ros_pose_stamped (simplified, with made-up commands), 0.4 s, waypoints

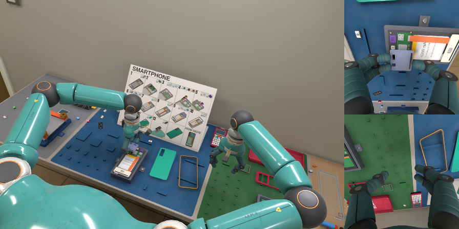R 498 -307 129, 1 2 -100, 11 99 2, 56, tips 0 -37 145, 12 36 147, -12 36 147. L 496 82 58, -1 2 -100, -100 2 1, 39, tips 0 29 130, 12 -28 131, -12 -27 131. Base. Camera -161 -262 881, 73 20 -65, 34 -94 9
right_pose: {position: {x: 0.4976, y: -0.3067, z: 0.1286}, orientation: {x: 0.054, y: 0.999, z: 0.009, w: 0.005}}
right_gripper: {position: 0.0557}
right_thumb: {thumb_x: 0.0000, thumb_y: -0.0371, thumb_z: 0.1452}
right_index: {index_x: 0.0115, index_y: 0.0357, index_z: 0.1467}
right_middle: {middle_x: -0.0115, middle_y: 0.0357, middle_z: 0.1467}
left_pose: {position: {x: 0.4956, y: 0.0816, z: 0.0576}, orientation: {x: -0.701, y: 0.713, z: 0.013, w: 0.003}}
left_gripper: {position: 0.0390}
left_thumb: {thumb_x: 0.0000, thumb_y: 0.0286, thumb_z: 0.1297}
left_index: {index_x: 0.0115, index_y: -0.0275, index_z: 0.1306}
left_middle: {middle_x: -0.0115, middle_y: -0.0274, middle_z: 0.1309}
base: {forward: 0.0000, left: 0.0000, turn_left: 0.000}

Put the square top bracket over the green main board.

right_pose: {position: {x: 0.4977, y: -0.3066, z: 0.1285}, orientation: {x: 0.054, y: 0.999, z: 0.009, w: 0.005}}
right_gripper: {position: 0.0561}
right_thumb: {thumb_x: 0.0000, thumb_y: -0.0376, thumb_z: 0.1453}
right_index: {index_x: 0.0115, index_y: 0.0361, index_z: 0.1468}
right_middle: {middle_x: -0.0115, middle_y: 0.0360, middle_z: 0.1468}
left_pose: {position: {x: 0.4981, y: 0.0544, z: 0.0378}, orientation: {x: -0.704, y: 0.710, z: 0.013, w: 0.003}}
left_gripper: {position: 0.0239}
left_thumb: {thumb_x: 0.0000, thumb_y: 0.0252, thumb_z: 0.1283}
left_index: {index_x: 0.0115, index_y: -0.0256, index_z: 0.1304}
left_middle: {middle_x: -0.0115, middle_y: -0.0247, middle_z: 0.1301}
base: {forward: -0.0001, left: -0.0001, turn_left: 0.000}
